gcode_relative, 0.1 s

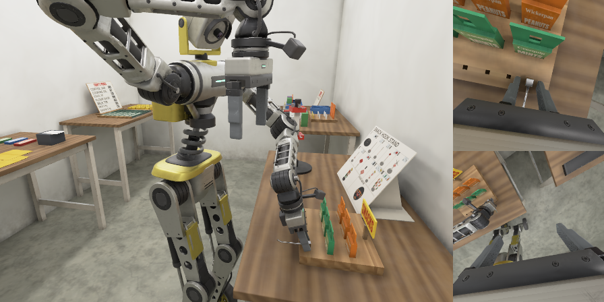R 348 -319 1165, 0 0 -100, 0 -100 0, 110. L 433 -73 764, 36 10 -93, 26 -97 0, 34. Base. Camera 541 -782 1277, -44 84 -31, 89 46 -1

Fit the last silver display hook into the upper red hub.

T2 G91 G1 X0.0 Y0.0 Z0.0 A0.0 B0.0 C0.0 S0.0
